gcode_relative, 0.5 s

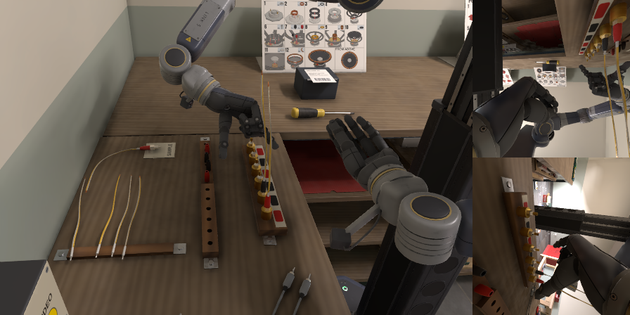R 332 -72 95, -16 77 -61, -98 -21 0, 71, tips 15 -12 123, 15 105 124, 6 43 74, -10 40 66, -22 39 59. L 204 33 196, 34 -82 46, 48 57 66, 0, tips 15 -41 123, 22 -51 126, 4 -50 125, -12 -51 122, -27 -53 109. Base. Camera 466 542 493, -14 -82 -56, -99 15 3

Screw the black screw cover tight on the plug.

T1 G91 G1 X0.3 Y14.2 Z-6.3 A1.5 B0.6 C8.6 S37.5
T1 M100 (thumb) 0.1 19.3 -7.2
T1 M100 (index) 1.1 -25.9 -17.1
